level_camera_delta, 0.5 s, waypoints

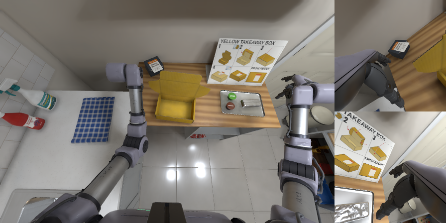R 643 536 348, 10 98 19, 49 -21 85, 96, tips 15 -12 123, 26 105 124, 5 106 125, -11 40 67, -27 38 60. L -179 550 407, 0 100 0, -2 0 -100, 96, tips 15 12 123, 26 -105 124, 5 -106 125, -16 -106 122, -40 -102 103. Base. Head 1 69. Camera 744, 0 93 36, 100 0 0

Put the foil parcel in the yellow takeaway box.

R394532563487476514500t500500500r500500500l500500501 L500500500500500500500 B500500500
